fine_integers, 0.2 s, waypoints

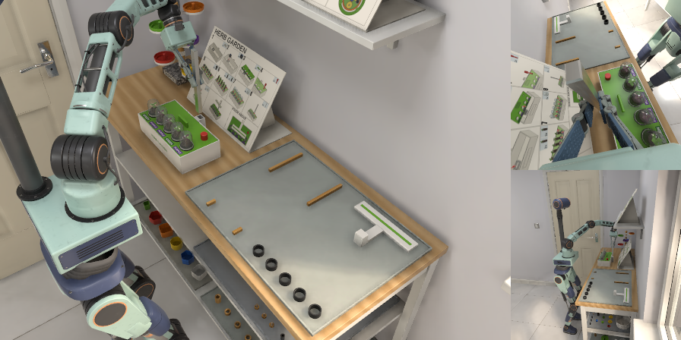R 509 286 222, -1 -62 -79, -100 0 2, 13. Base. Camera -151 -935 1058, 44 60 -67, 80 -60 0
50896,28608,22168,18355,-18298,6185,1317,0,0,0

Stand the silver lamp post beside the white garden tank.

51036,28629,21367,18314,-18309,6306,0,-19,1,0
